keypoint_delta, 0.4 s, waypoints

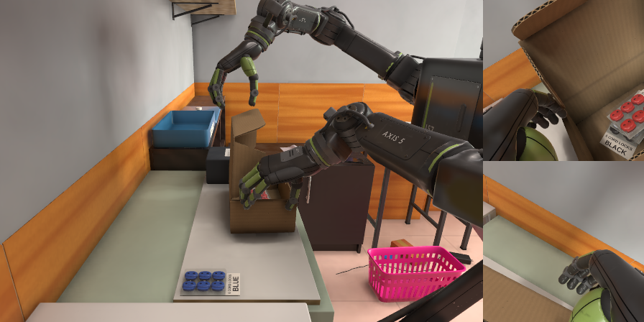R -10 122 733, 9 97 -24, -99 8 -7, 53, tips 15 13 124, 21 81 125, 4 81 125, -12 81 122, -27 83 109. L 57 292 579, -17 96 21, 98 18 -4, 68, tips 15 -6 125, 22 -90 125, 4 -89 125, -13 -90 121, -27 -92 108. Base. Camera 384, 0 34 94, 100 -1 0

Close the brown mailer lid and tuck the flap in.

R501502479504501512495502511t500500501i500500501m500500500r500499500l500499500 L498505500510499499500501499t501500500i500502501m500500500r500501500l500500500 B500500500
